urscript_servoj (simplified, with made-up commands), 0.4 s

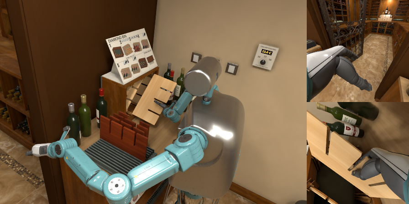R joints 66 67 -116 123 -19 -102 -98, 425 -437 165, 95 -25 20, -6 -74 -67, 4, tips 15 37 124, 21 56 126, 4 56 125. L joints 67 56 -57 81 55 -45 77, 669 360 254, 41 -52 -75, -80 -60 -3, 96, tips 16 9 124, 21 -100 126, 4 -103 126. Torso joints 358. Base. Camera -20 944 1053, 27 -81 -52, -92 -37 10
right: servoj([1.1463, 1.1649, -2.0263, 2.1501, -0.3321, -1.7879, -1.7054])
right: rq_move(245)
right: set_thumb([0.015, 0.037, 0.124])
right: set_index([0.021, 0.056, 0.126])
right: set_middle([0.004, 0.056, 0.125])
left: servoj([1.1717, 0.9690, -0.9884, 1.4096, 0.9557, -0.7817, 1.3429])
left: rq_move(1)
left: set_thumb([0.016, 0.009, 0.124])
left: set_index([0.021, -0.100, 0.126])
left: set_middle([0.004, -0.103, 0.126])
set_torso([0.358])
set_base([0.000, 0.000, 0.0000])

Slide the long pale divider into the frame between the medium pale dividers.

right: servoj([1.1551, 1.1532, -2.0130, 2.1218, -0.3179, -1.7668, -1.7125])
right: rq_move(255)
right: set_thumb([0.018, 0.057, 0.116])
right: set_index([0.020, 0.042, 0.120])
right: set_middle([0.004, 0.052, 0.124])
left: rq_move(0)
left: set_thumb([0.015, 0.010, 0.124])
left: set_index([0.021, -0.102, 0.125])
set_base([0.000, 0.000, 0.0004])
